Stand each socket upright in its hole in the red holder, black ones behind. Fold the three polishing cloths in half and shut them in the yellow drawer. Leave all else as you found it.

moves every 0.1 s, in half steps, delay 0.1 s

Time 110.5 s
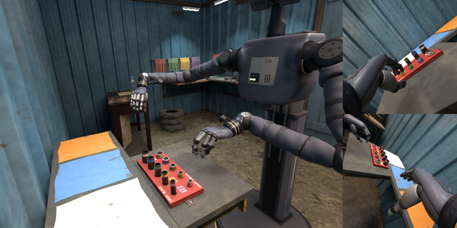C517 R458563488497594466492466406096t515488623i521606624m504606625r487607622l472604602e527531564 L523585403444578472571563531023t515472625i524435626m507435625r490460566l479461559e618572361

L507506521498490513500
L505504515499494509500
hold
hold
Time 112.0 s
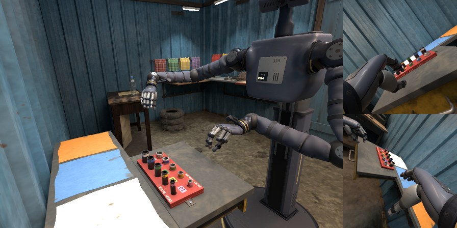C517 R473563497497594466492466406096t515488623i521606624m504606625r487607622l472604602e539531572 L540586417439571465562571535023t515472625i524435626m507435625r490460566l479461559e631577376

B464500500
B480500500
hold
hold
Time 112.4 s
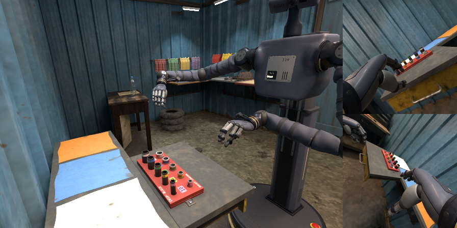C517 R485563504496594466492466406096t515488623i521606624m504606625r487607622l472604602e553531579 L552585423439571465561571535023t515472625i524435626m507435625r490460566l479461559e644577384

hold
hold
hold
hold
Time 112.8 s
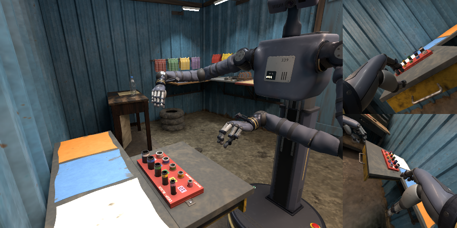C517 R484563503497594466492466406096t515488623i521606624m504606625r487607622l472604602e553531579 L551586423439571465562571535023t515472625i524435626m507435625r490460566l479461559e644577384

hold
hold
hold
hold
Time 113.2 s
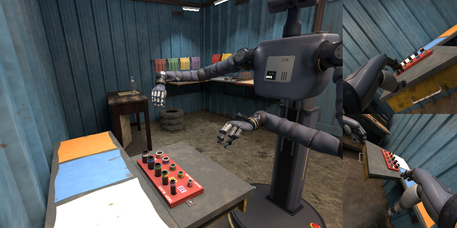C517 R483563503497594466492466406096t515488623i521606624m504606625r487607622l472604602e553531579 L550586423439571465562570535023t515472625i524435626m507435625r490460566l479461559e644577384

L500506500
L500518500
L500534500
L500546500
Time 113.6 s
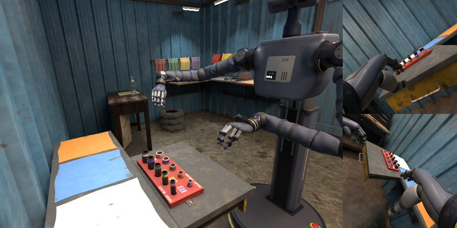C517 R484563503497594466492466406096t515488623i521606624m504606625r487607622l472604602e553531579 L550589423439571465562570535023t515472625i524435626m507435625r490460566l479461559e645577384

L500558500
L500564500e505506509
L500566500e503504508
L497562499e501506510
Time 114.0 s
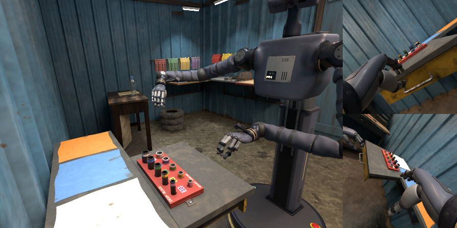C517 R484563503497594466492466406096t515488623i521606624m504606625r487607622l472604602e553531579 L550601423439571465562571535023t515472625i524435626m507435625r490460566l479461559e647579386

L497550497e499506511
L494536496
L490526495
L487522492
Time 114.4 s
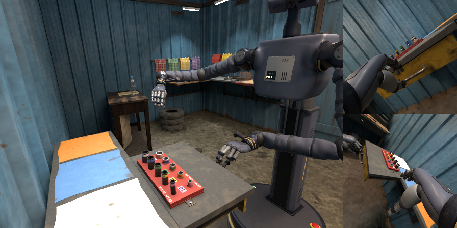C517 R484563503497594466492466406096t515488623i521606624m504606625r487607622l472604602e553531579 L549611422439571465562571535023t515472625i524435626m507435625r490460566l479461559e647579387

L487520492
L486518490
L484518491
L484516491
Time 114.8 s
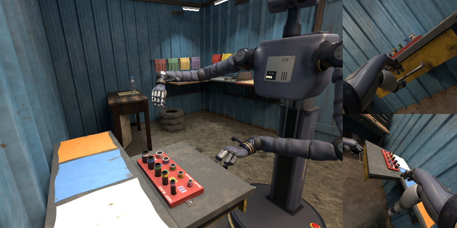C517 R484563503497594466492466406096t515488623i521606624m504606625r487607622l472604602e553531579 L546615420439571465562571535023t515472625i524435626m507435625r490460566l479461559e645580388

L487514492
L489512493
hold
hold
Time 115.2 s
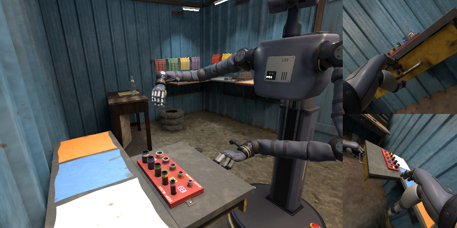C517 R484563503497594466492466406096t515488623i521606624m504606625r487607622l472604602e553531579 L543618419439571465562571535023t515472625i524435626m507435625r490460566l479461559e644580389

hold
L500500500t500495500i500507500m500505500
hold
Lt500495500i500507500m500506500
Lt500495500i500507500m500506500
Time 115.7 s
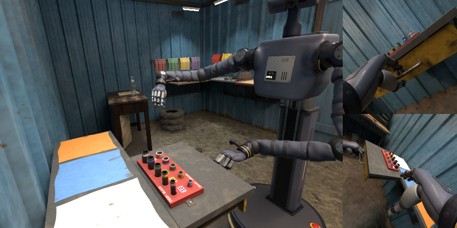C517 R484563503497594466492466406096t515488623i521606624m504606625r487607622l472604602e553531579 L543618419439571465562570535015t515469625i524439626m507438626r490460566l479461559e644580389

Lt500495500i500507500m500506500
Lt500495500i500507499m500506500
Lt500495500i499503499m500506500
Lt500494498i498506498m499503498
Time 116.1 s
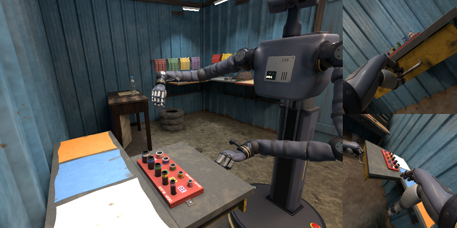C517 R484563503497594466492466406096t515488623i521606624m504606625r487607622l472604602e553531579 L543618419439571465562571535004t515464625i525446627m507445626r490460566l479461559e644580389

Lt502481492i497512495m499508495r500499498l500500498
Lt504470484i495518492m499513491r500500497
Lt504467483i495519491m499514491l501500497
Li493518492r500500497
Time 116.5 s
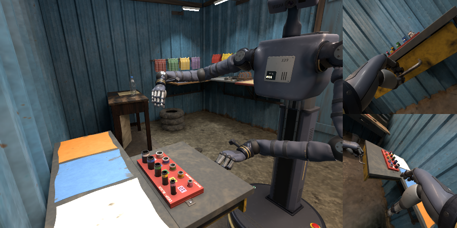C517 R483563503497594466492466406096t515488623i521606624m504606625r487607622l472604602e553531579 L543619419439571465562570535000t515461624i526448626m507448624r490459564l478461558e644580389

Lm497511494r500500497l501499498
Li495519491r500500497l501499498
Lr500500497l500500498
L504494501m501511493l500500498
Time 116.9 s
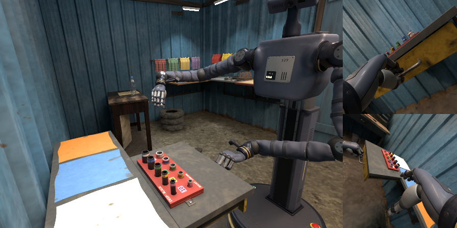C517 R483563503497594466492466406096t515488623i521606624m504606625r487607622l472604602e553531579 L543619419439571465562570535000t514459623i523448626m504450624r490460561l479460555e644580389

L507494502r500499497l500500498
L512494504
L516492509i497519491m497510494l500499498
L518492511r499499498
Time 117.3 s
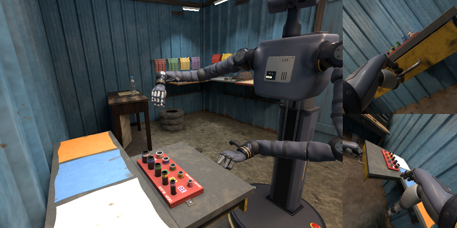C517 R483563503497594466492466406096t515488623i521606624m504606625r487607622l472604602e553531579 L544619419439571465562570535000t515459623i522448625m508450623r491459558l479460553e644580390

L521492512
L523492513e508500499
L529492518r500498499l500499499e511500501
L534492520e516504503
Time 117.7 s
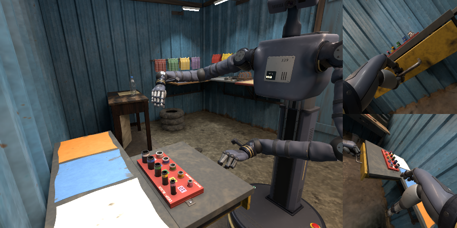C517 R483563503497594466492466406096t515488623i521606624m504606625r487607622l472604602e553531579 L548619421439571465562570535000t515459623i523448626m508450623r490458556l478459551e646580390

L542492524e520506504
L545492527
L547492526
L547492526
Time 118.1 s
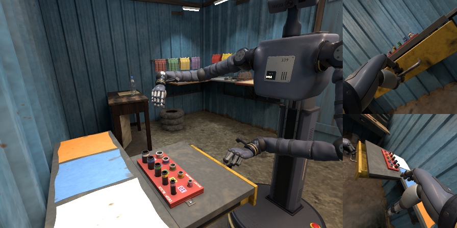C517 R483563503497594466492466406096t515488623i521606624m504606625r487607622l472604602e553531579 L555619426439571465562570535000t515459623i523448626m508450624r490457555l478458550e650581391

L547492526
L547492526
L547492526e520504508
L547492526e518504509
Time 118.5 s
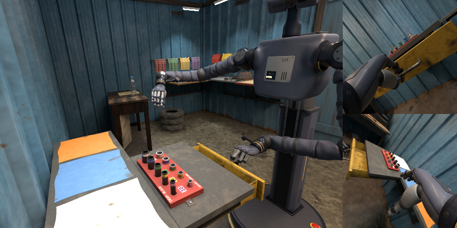C517 R483563503497594466492466406096t515488623i521606624m504606625r487607622l472604602e553531579 L565619431439571465562570535000t515459623i523448626m508450624r490457555l478458550e656583393

L545492527e520506510
L545492527e521506512
L547492526e521504512
L545492527e521504512
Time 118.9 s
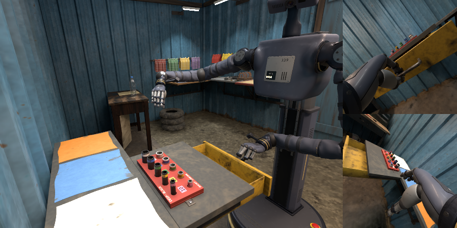C517 R483563503497594466492466406096t515488623i521606624m504606625r487607622l472604602e553531579 L574619436439571465562570535000t515459623i523449625m508450624r490457555l478458550e660584394

L542494524e519504513
L536492519
L529492518
L523492513
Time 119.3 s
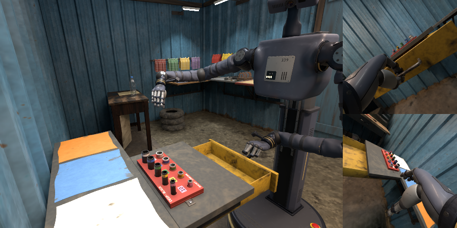C517 R483563503497594466492466406096t515488623i521606624m504606625r487607622l472604602e553531579 L582619441439571465562570535000t515459623i523449625m508450624r490457555l478458550e664584397

L521494512
L522494514
L522492514
L521492512
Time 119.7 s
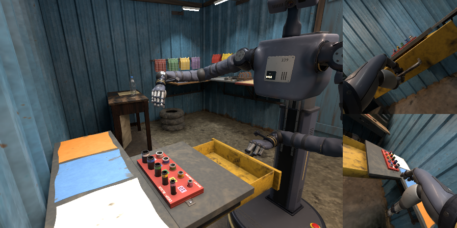C517 R483563503497594466492466406096t515488623i521606624m504606625r487607622l472604602e553531579 L586619443439571465562570535000t515459623i523449625m508450623r490457555l478458550e666585398

L521494512
L521494512
L521492512
L521492512
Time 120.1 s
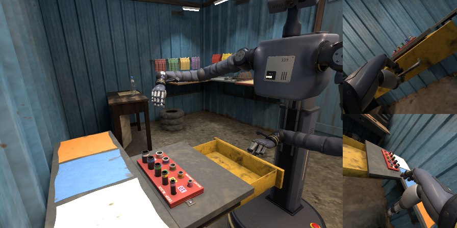C517 R483563503497594466492466406096t515488623i521606624m504606625r487607622l472604602e553531579 L590619445439571465562570535000t515459623i523449625m508450623r490457555l478458550e668585399

L521494512
L518494511
L516492509e501500502
L511492507t502470485i496518492m497511494
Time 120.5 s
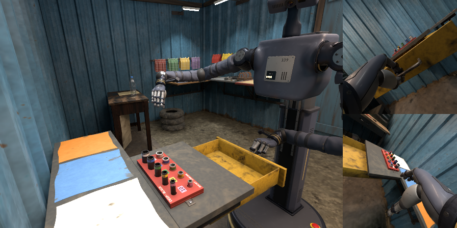C517 R483563503497594466492466406096t515488623i521606624m504606625r487607622l472604602e553531579 L593619447439571465562570535000t515459623i523449625m508450623r490457555l478458550e670585401

hold
hold
L505494503i496517492m500508495
L509494503t503469484m501507496
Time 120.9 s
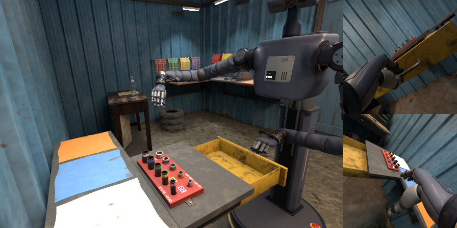C517 R483563503497594466492466406096t515488623i521606624m504606625r487607622l472604602e553531579 L594619448439571465562570535000t515460623i524449626m505451624r490457555l478458550e670585401

L513494506
L517494507i497520490m499509494
L518494509
L518494509
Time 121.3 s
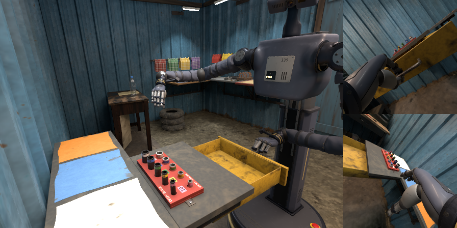C517 R483563503497594466492466406096t515488623i521606624m504606625r487607622l472604602e553531579 L596619449439571465562570535000t515460623i521449626m508451624r490457555l478458550e671585401

L518494511i496516493m497510494
L518494511
L516494509
L516494509m499508495e518500509
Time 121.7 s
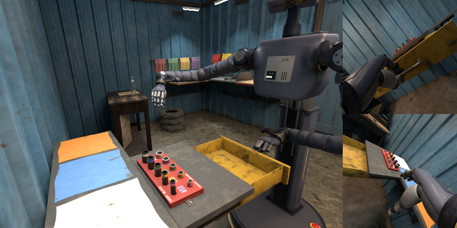C517 R483563503497594466492466406096t515488623i521606624m504606625r487607622l472604602e553531579 L599619451439571465562570535000t515460623i524449626m506451624r490457555l478458550e672586402

L515494508e523500511
L513494506e522500509
Le513498506
hold
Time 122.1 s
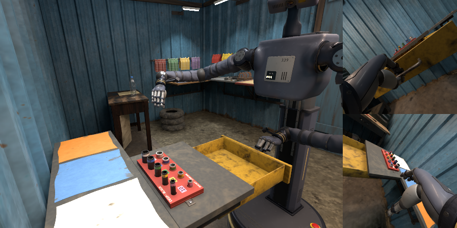C517 R483563503497594466492466406096t515488623i521606624m504606625r487607622l472604602e553531579 L601619452439571465562570535000t515460623i524448626m507451624r490457555l478458550e676586404

hold
hold
Lt501484494i498509497m499504498
Lt501500500i500501500m500501500
Lt500501500i500499500m500499500
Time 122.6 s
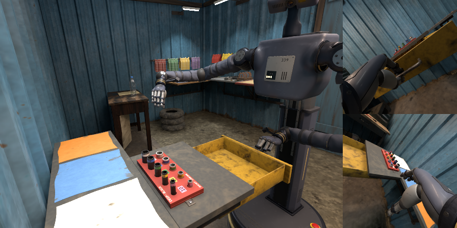C517 R483563503497594466492466406096t515488623i521606624m504606625r487607622l472604602e553531579 L601619452439571465562570535000t515460624i525448626m507451624r490457555l478458550e676585405

L503496501500500500500t500502499i500496500m500497499
Lt500502499i500496500m500496499
Lt500506499i500487500m500489500r500501502l500501501
Lt500510500i500489497m501485501r500504504l501502505
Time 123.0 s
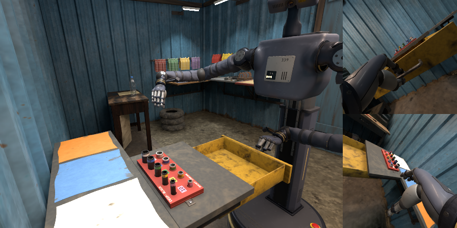C517 R483563503497594466492466406096t515488623i521606624m504606625r487607622l472604602e553531579 L601618452439571465561571535004t515465624i524446627m507447624r490457555l478458550e676585405

Li499487498m500489501r500501505l500502504
Lt500503501i499495499m499495501r500501503l501502506
Li500498501r500500506
Ll501501504
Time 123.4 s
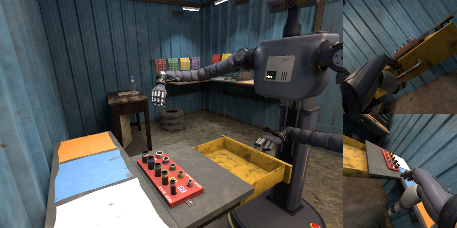C517 R484563503497594466492466406096t515488623i521606624m504606625r487607622l472604602e553531579 L601618452439571465561571535025t515474624i523433625m507434625r490459561l478461556e677585405

Li500501500r500500504
Lt500499500r500500502
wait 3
Ri501500500r500492501l500499501
Ri502500500m501500500r500462496l502480507
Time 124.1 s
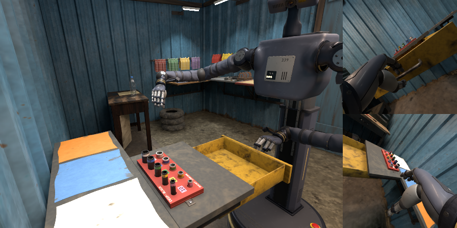C517 R484563503497594466492466406096t515488623i521606624m504606625r487607622l472604602e553531579 L601618452439571465562570535023t515472624i524434625m506434625r490460566l479461559e677585405

Rm502500500r502437471l505448499
Ri502500500m502500500r502446450l507437471
Rr502472451l505457452
Rr501495472l502486460
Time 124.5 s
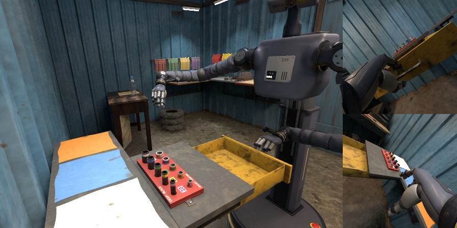C517 R484563503497594466492466406096t515488623i523606624m506606625r489545595l477553601e553531579 L601618452439571465562571535023t515472624i523434625m506434625r490460566l479461559e677585405

Rl500500484
Rr500501497l501500498
Rt500508501i500489501m500492500r500500498l501500497 L503496501
Rt500512501i500485501m500488500 L508490504
